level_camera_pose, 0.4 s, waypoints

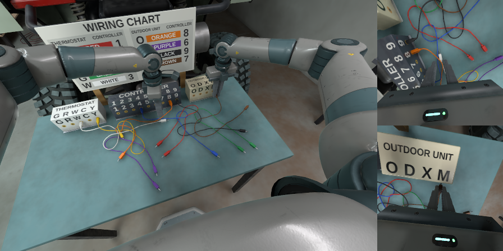R 144 584 613, -1 100 3, 95 0 32, 11. L -130 552 471, 0 100 0, 12 0 -99, 25. Base. Camera 632, 0 82 58, 100 0 0
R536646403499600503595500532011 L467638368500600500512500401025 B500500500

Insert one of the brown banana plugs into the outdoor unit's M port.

R535646407499600504595500532000
